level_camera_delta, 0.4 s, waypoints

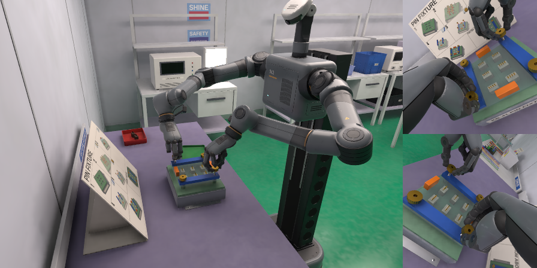R -103 545 957, -1 100 1, 34 1 -94, 17, tips 17 30 123, 25 63 124, 6 64 124, -14 43 56. L 53 546 869, 0 100 1, 92 0 39, 18, tips 17 -28 123, 25 -62 124, 6 -63 124, -14 -43 56. Camera 1521, 0 43 90, 100 0 0

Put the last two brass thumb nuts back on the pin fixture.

R498515500498518501485t501515496i499493498m500492497r500500500 L498514497501518500485t501490498i500506498m500505498r500500500
